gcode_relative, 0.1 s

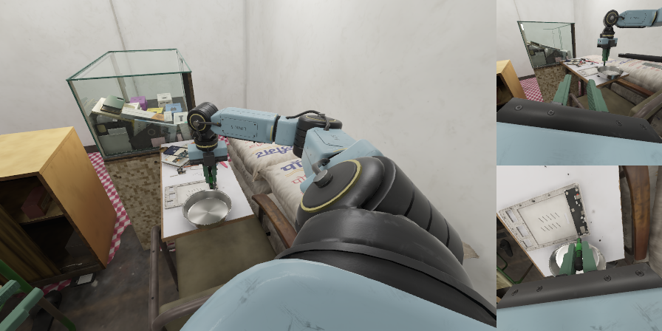R 410 -523 805, 0 1 -100, -76 -65 -1, 12. L 458 -69 873, 27 -96 0, -93 -26 -26, 30. Camera 59 -79 1236, 36 -74 -57, -90 -44 0

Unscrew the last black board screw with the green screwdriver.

T1 G91 G1 X0.8 Y0.3 Z-0.9 A-0.1 B0.2 C10.3 S0.4
